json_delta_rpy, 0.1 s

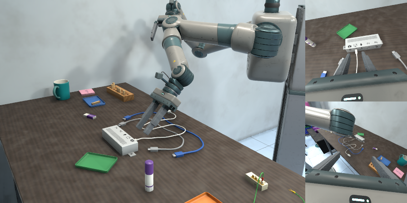R 561 -37 1117, -5 85 -53, 100 3 -5, 128. L 484 526 859, 45 55 -71, 77 -63 0, 45. Camera 129 1504 1369, 29 -89 -36, -95 -31 0

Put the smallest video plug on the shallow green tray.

{"left": {"position": {"x": 2.1, "y": 2.3, "z": -3.3}}}
